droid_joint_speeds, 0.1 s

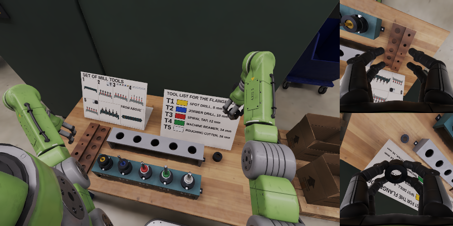R joints -3 21 61 29 122 145 -5, 609 -166 313, 0 0 -100, -65 76 1, 28, tips 19 -22 146, 18 21 146, -18 22 145, -18 -23 146. L joints 52 -10 79 40 55 -142 -70, 354 544 257, 0 0 -100, -29 96 0, 50, tips 18 33 147, 18 -33 146, -18 -33 147, -18 33 147. Torso joints 846. Base. Camera 107 16 886, 60 13 -79, 21 -98 0

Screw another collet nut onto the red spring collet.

[0.01, -0.02, 0.02, 0.00, 0.00, 0.01, -0.01, 0.90, 0.000, 0.000, 0.000, 0.000, 0.000, 0.000, 0.000, 0.000, 0.000, 0.000, 0.000, 0.000, 0.00, -0.03, 0.03, 0.02, 0.01, -0.01, 0.01, 0.60, 0.000, 0.000, 0.000, 0.000, 0.000, 0.000, 0.000, 0.000, 0.000, 0.000, 0.000, 0.000, 0.000, 0.000, 0.000, 0.00]
